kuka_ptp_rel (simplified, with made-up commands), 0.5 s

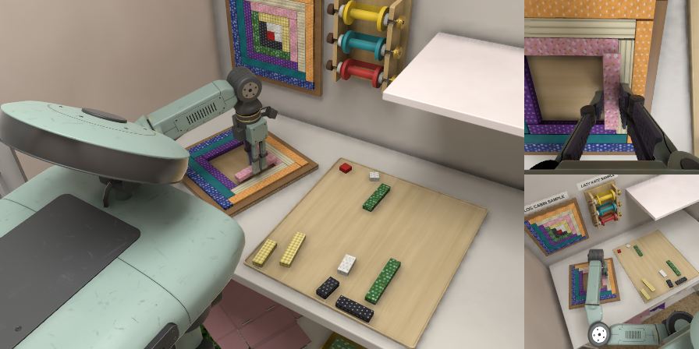R joints -72 102 75 98 76 100 -12, 700 173 61, 4 -2 -100, -30 -95 1, 24. Torso joints 496. Base. Camera -198 -526 939, 62 47 -63, 56 -82 -6

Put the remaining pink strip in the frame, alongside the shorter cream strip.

PTP_REL {A1 -0.63, A2 -0.52, A3 0.49, A4 0.25, A5 0.59, A6 -0.32, A7 0.77}
GRIP(13.8)
